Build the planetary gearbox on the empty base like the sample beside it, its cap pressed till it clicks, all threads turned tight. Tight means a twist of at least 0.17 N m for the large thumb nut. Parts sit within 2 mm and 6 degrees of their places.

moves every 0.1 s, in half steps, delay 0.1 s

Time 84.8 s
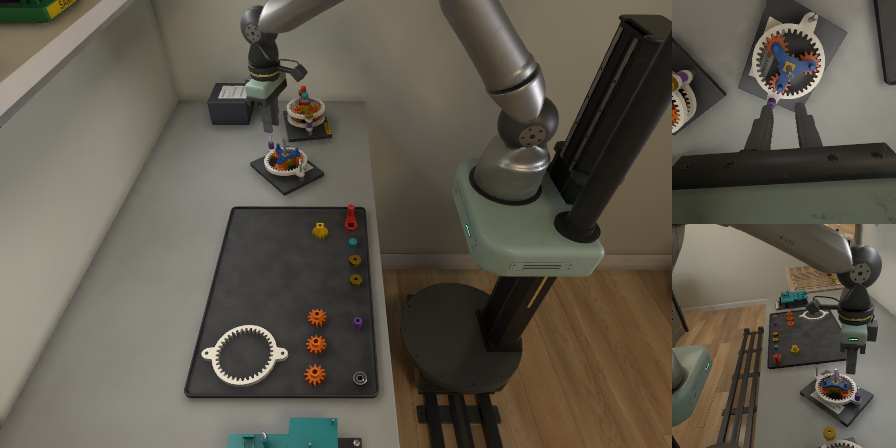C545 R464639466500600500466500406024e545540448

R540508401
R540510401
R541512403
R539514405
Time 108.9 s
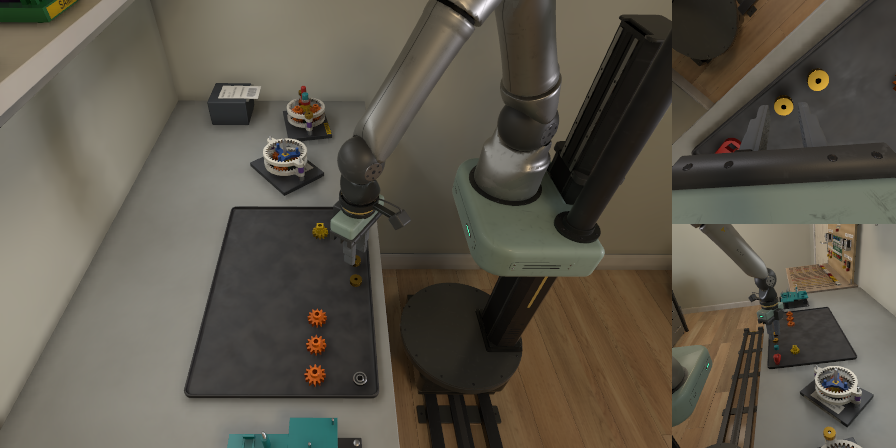C545 R510663388500600500442500418031e560535417

R500522500
R500508500500500500481
hold
hold
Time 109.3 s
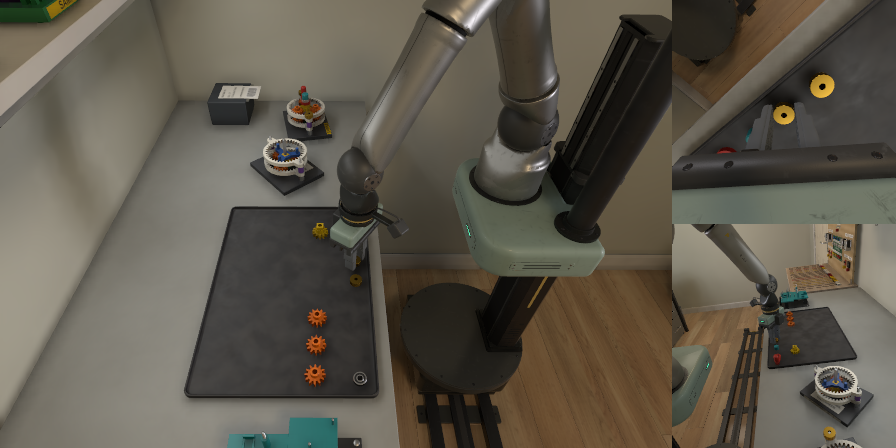C545 R510666388500600500442500418023e559536416

hold
R500496502
R500480500
R500460502500498500500
R494440510500490500500
R487430524500478500500
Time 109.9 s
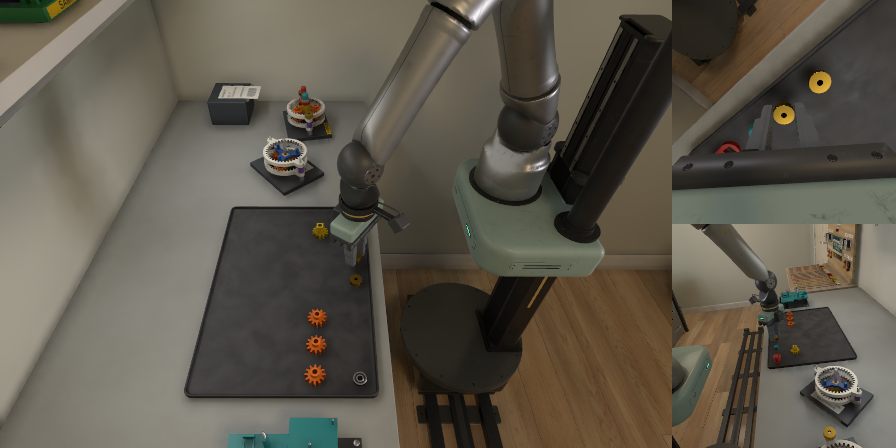C545 R510660389500600500444500417023e563533420

R474446545500454500500
R462468565500434500500
R455482572500426500500
R457484575500424500500
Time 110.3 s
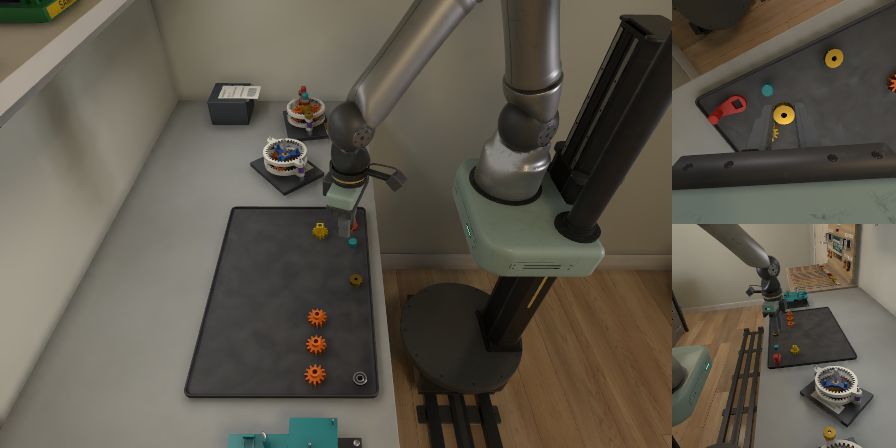C545 R503650400500600500480500402023e565530429

R457484575500422500500
R457484575502422500500
R457484573502424500500
R457486575500424500500
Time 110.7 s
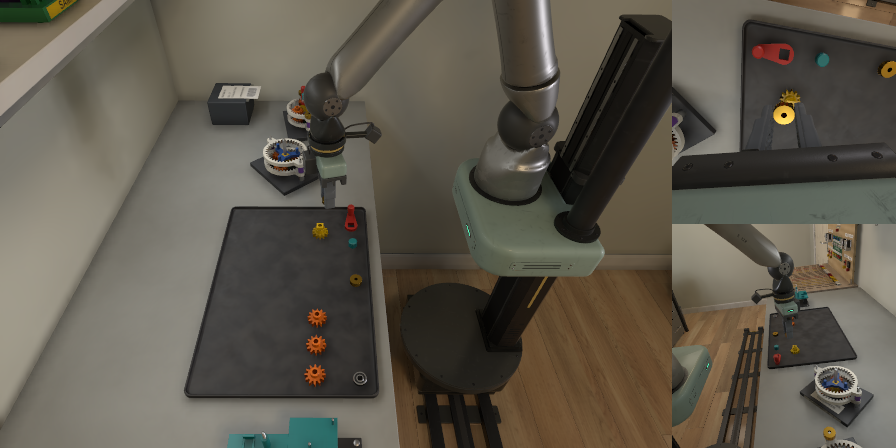C545 R494646417500600500538500408023e562531437

R455486574500422500500
R457484575500422500500
R457484573500424502500
R457486575500424502500
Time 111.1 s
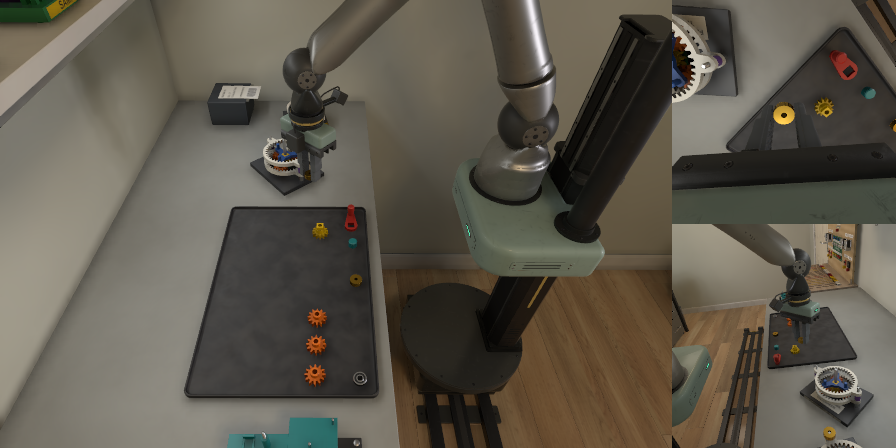C545 R485642434500600500583499445023e558533445

R457486575500422500500
R457486575500424500500
R457490573502424500500
R457492573502422502500
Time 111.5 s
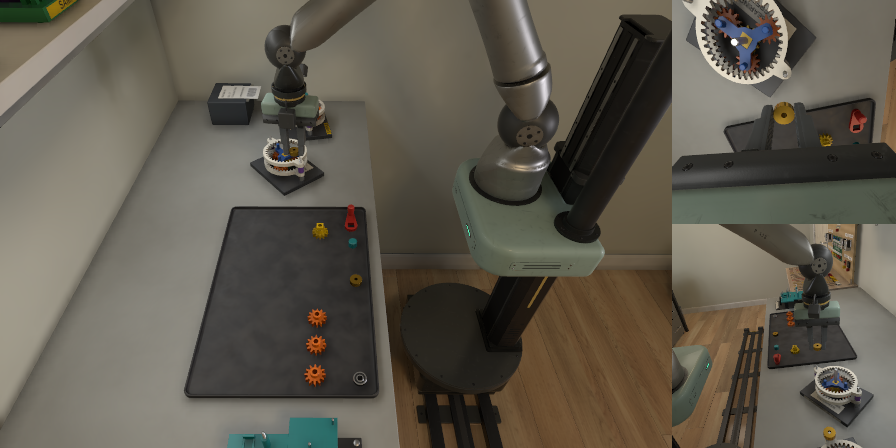C545 R475639451501600500600499501023e552536455

R455494574500422502500
R457496575500424500500
R457498575500424500500
R459502571500426500500
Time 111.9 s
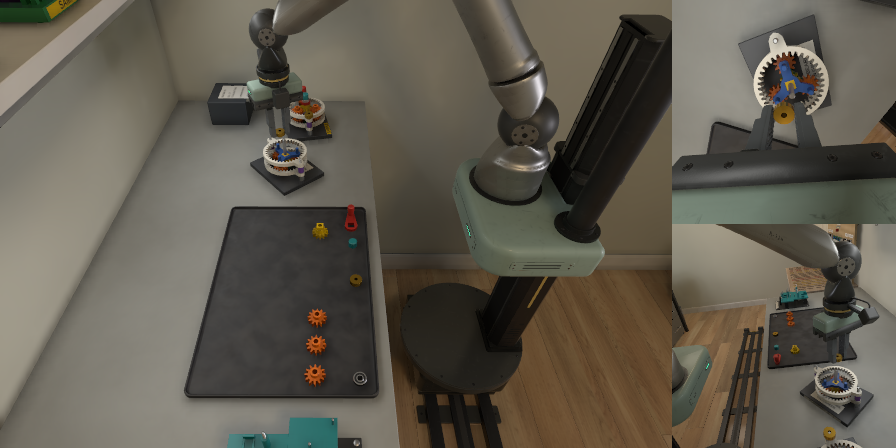C545 R465638467501600500582500557023e547543466

R468518557500442502500
R477534537500460502500e477528523
R487538518500480500500
R498538504
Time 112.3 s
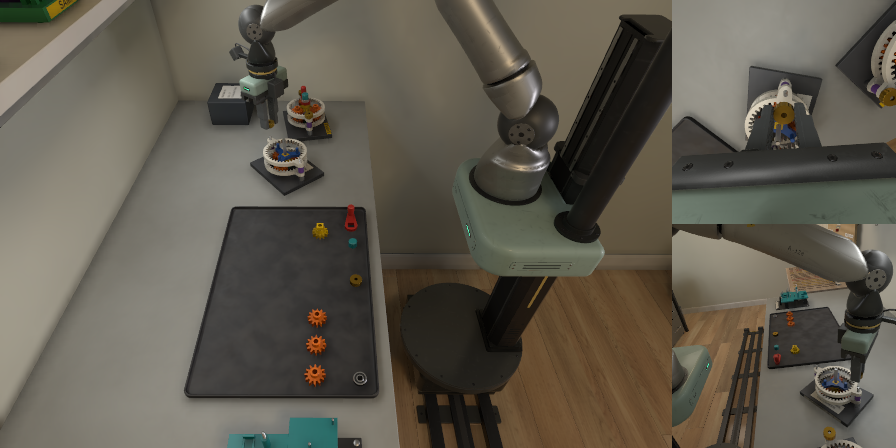C545 R459643478500600500554500584023e541549472

R502524500
hold
hold
hold
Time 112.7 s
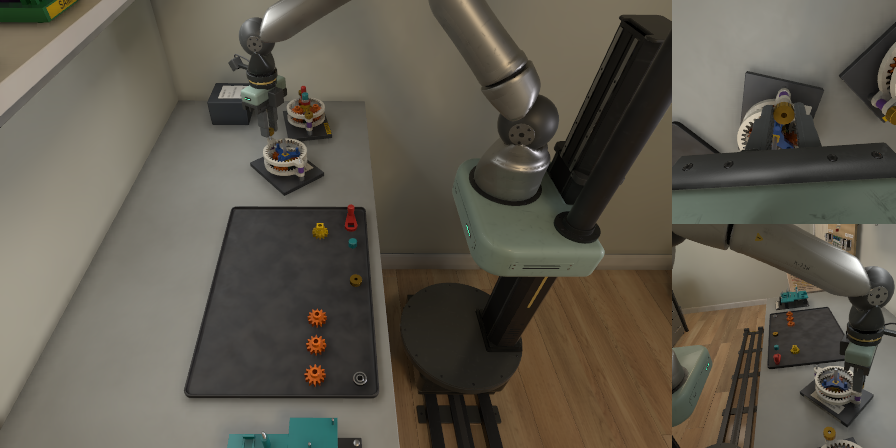C545 R459647479500600500554500584023e540550473

R500500500
R500502500
R500504500
R500506500
R500508500
R500510500
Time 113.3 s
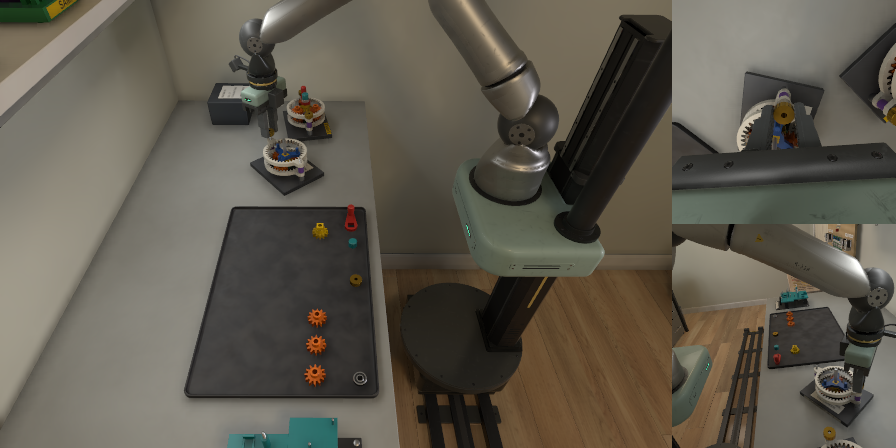C545 R459648479500600500554500584023e540550473

R500510500
R500510500
R500508500
R500500500
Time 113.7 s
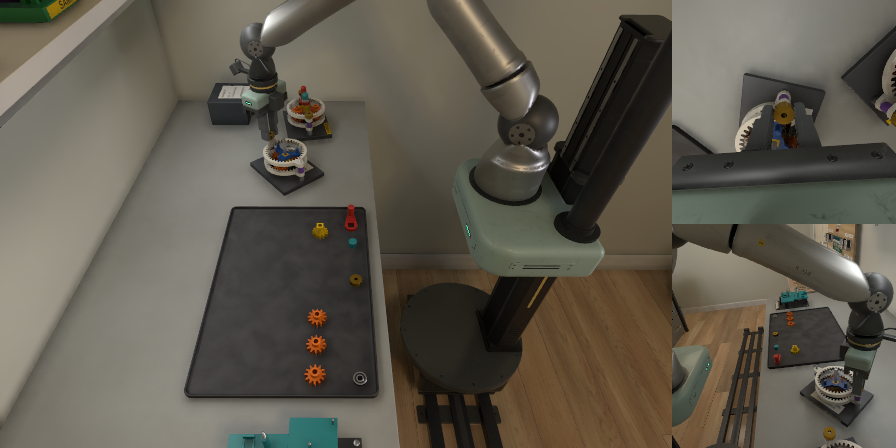C545 R459650479500600500554500584023e540551473

hold
hold
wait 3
R500500500500544500500
R500500500500590500500
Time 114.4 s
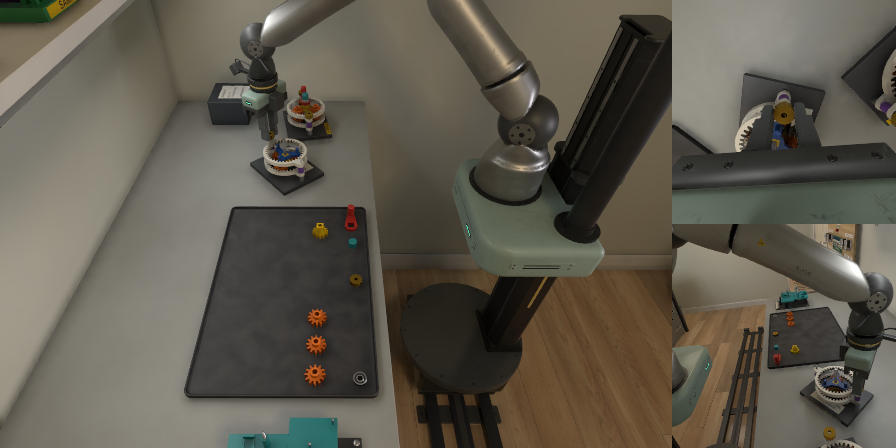C545 R459650479500600500558500581023e539551472

R500500498500606500500
R500500498500606500500
R500500498500606500500
R500500500500608500500
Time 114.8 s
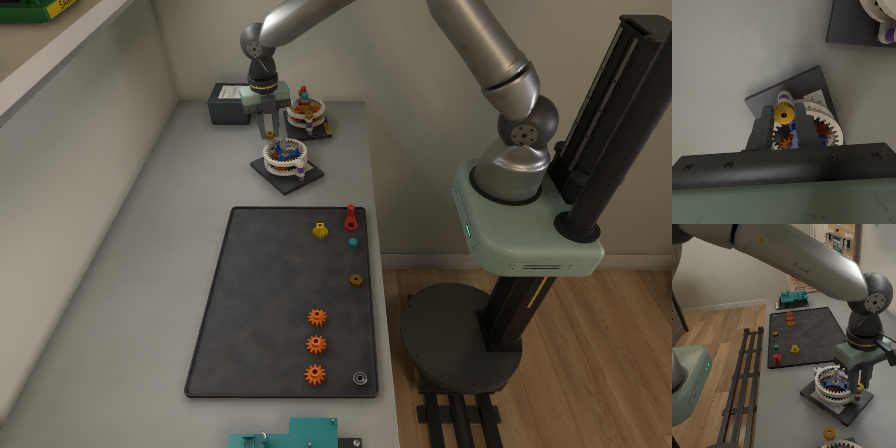C545 R459650479500600500599500514023e538549466

R500500500500606500500
R500500500500606500500
R500500500500606500500
R500500500500606500500
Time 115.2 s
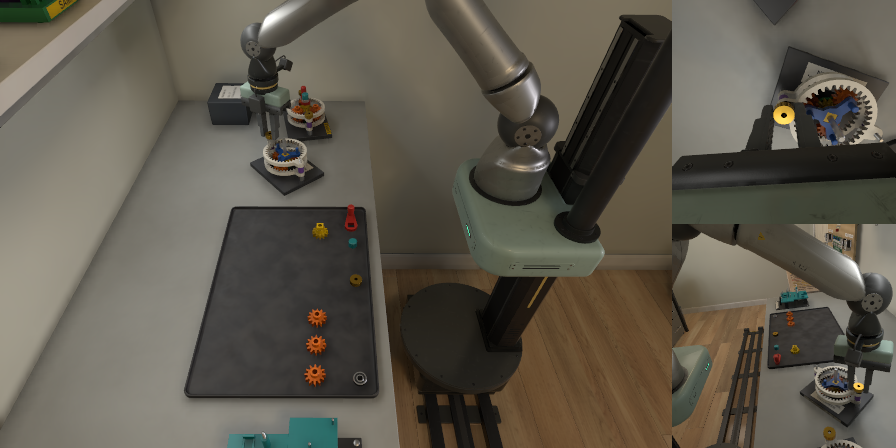C545 R459650479500600500578500437023e537549459

R500500500500608500500
R500500500500608500500
R500500500500606500500
R500500500500606500500
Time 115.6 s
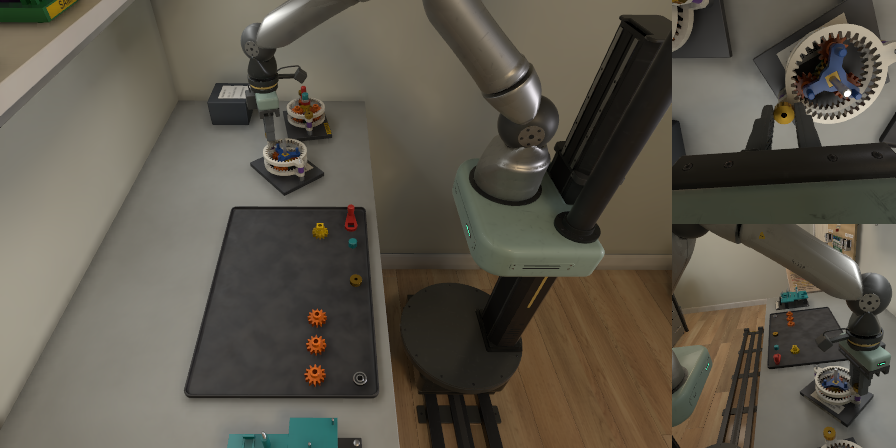C545 R459650479500600500506500400023e535549453

R500500500500606500500
R500500500500606500500
R500500500500608500500
R500500500500606500500
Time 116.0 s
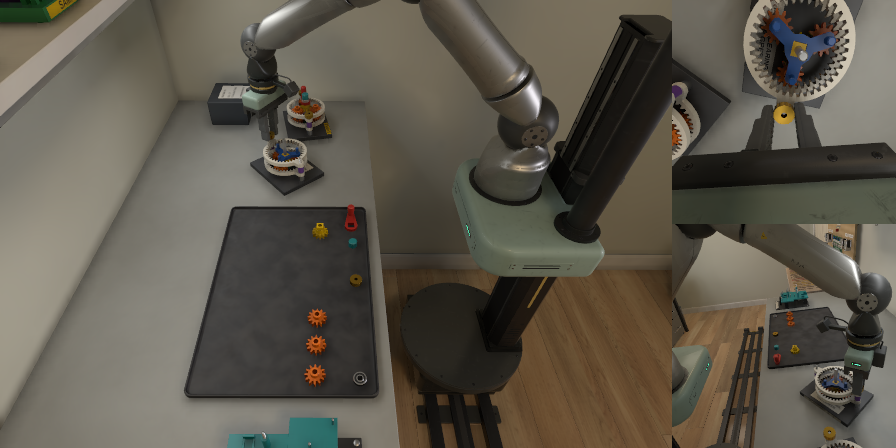C545 R459650479500600500431500428023e533550446

R500500500500606500500e489510466
R500500500500606500500
R500500500500606500500
R500500500500608500500
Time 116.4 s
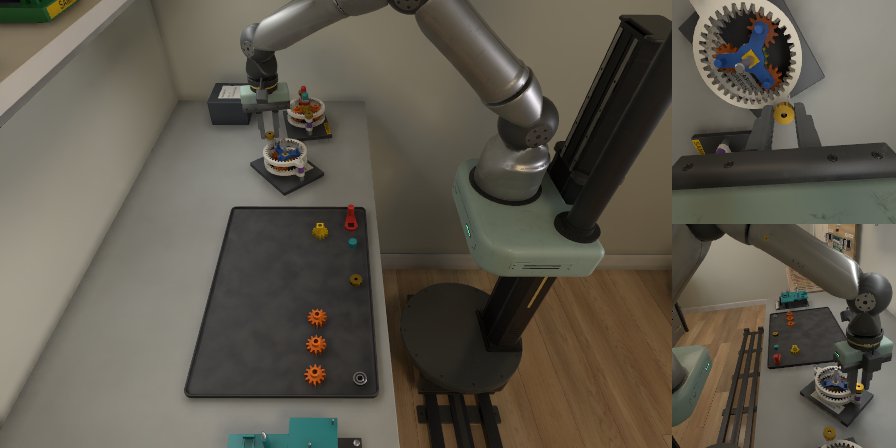C545 R459650479500600500400500502023e531553439

R500500500500608500500
R500500500500606500500
R500500500500606500500
R500500500500606500500
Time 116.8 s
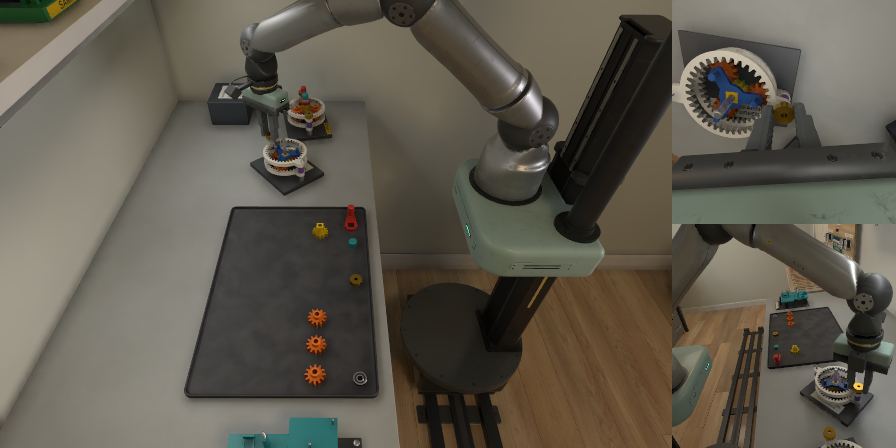C545 R459650479500600500434500575023e529556433

R500502500500606500500
R500502500500600500510e489522468
R500500500500562500509
R502502500500512500500
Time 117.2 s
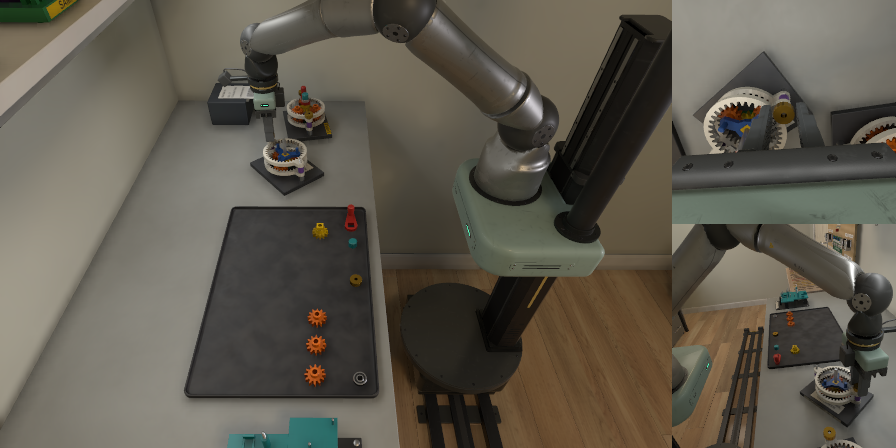C545 R459650478500600500503500600033e526560427

R502500502500456500500
R500500500500412500500
R500500500500394500500
R500500500500392500500
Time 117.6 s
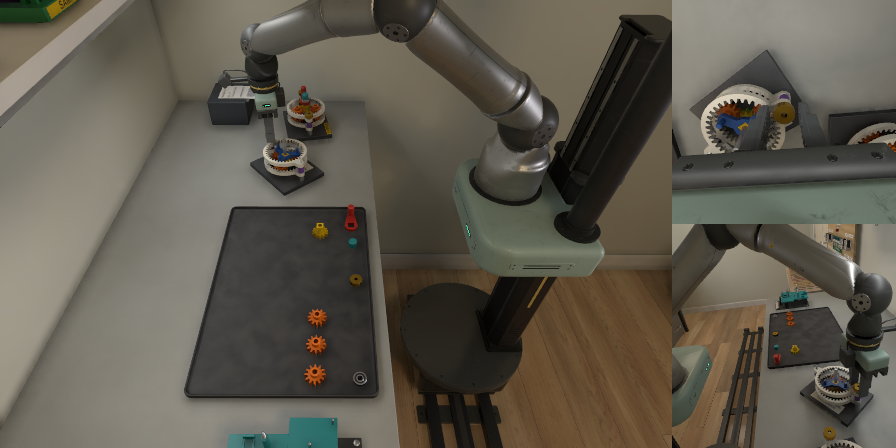C545 R459650479500600500462500593032e528557432

R500500500500392500500
R500498500500392500500
R500500500500392500500
R500500500500392500500
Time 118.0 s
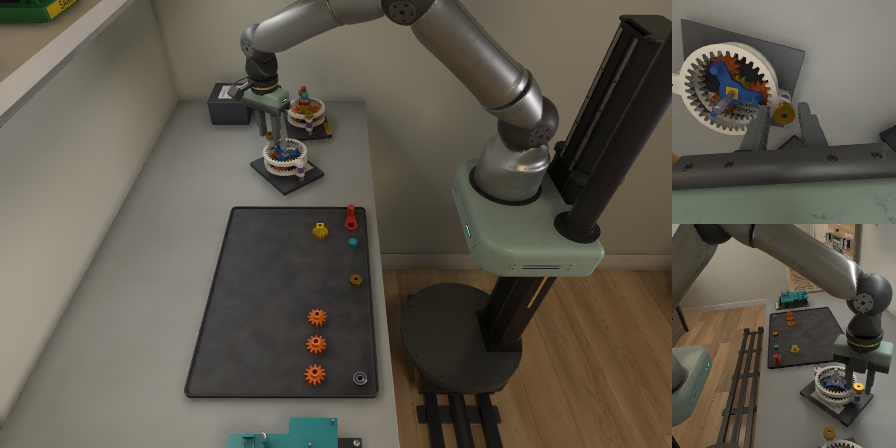C545 R459650478500600500406500534032e531553439

R500500500500392500500
R500500500500392500500
R500500500500392500500
R500500500500392500500e507494524
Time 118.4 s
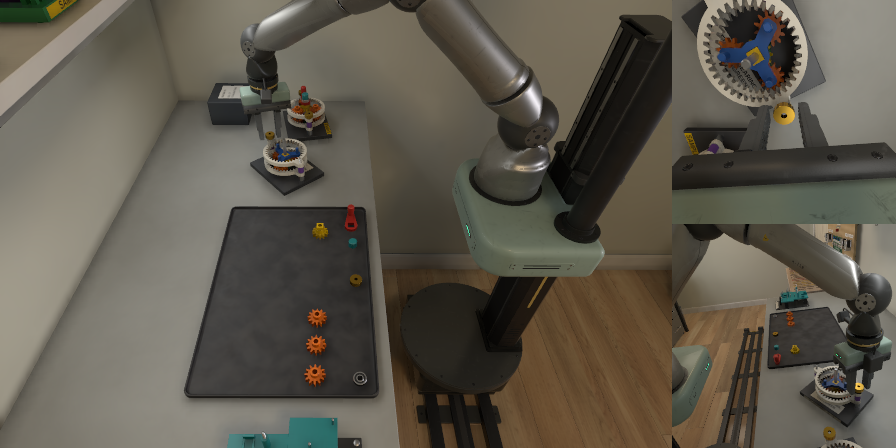C545 R459650479500600500412500453032e533551446

R500500500500394500500
R500500498500392500500
R500498500500392500500
R500500500500392500500
